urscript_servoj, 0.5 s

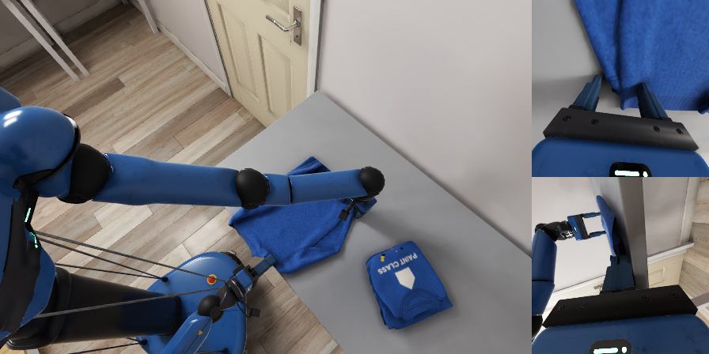R joints -51 -15 101 -53 -16 -33, 413 110 19, 77 59 -25, -22 -12 -97, 2. L joints 4 53 32 -4 -87 32, 693 268 17, -4 6 -100, -57 81 8, 64. Torso joints 632. Base. Camera 479 -71 985, -6 44 -90, 99 -6 -9
servoj([-0.8830, -0.2690, 1.7607, -0.9253, -0.2862, -0.5729]) # right
rq_move(248) # right
servoj([0.0613, 0.9217, 0.5554, -0.0640, -1.5170, 0.5577]) # left
rq_move(80) # left
set_torso([0.632])
set_base([0.000, 0.000, 0.0000])

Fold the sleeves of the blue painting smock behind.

servoj([-0.8818, -0.2679, 1.7596, -0.9212, -0.2856, -0.5771]) # right
rq_move(255) # right
servoj([0.0614, 0.9361, 0.5131, -0.0640, -1.4894, 0.5596]) # left
set_base([0.000, 0.000, -0.0001])
